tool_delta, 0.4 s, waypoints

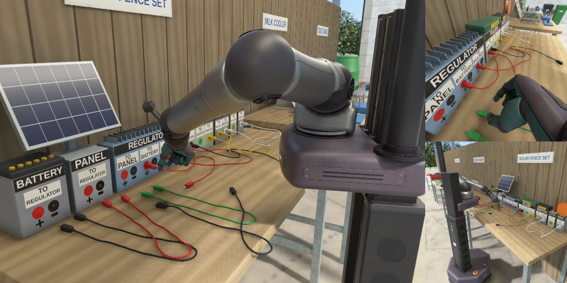R -140 332 920, -48 83 28, 50 0 87, 14, tips 14 26 124, 15 68 125, 6 43 74, -10 40 66, -21 39 59. Base. Camera 425, 0 27 96, 100 0 0

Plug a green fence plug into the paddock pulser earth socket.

R474505520500503500499t500500500i500500500m500500500r500500499l500500500 B500500500
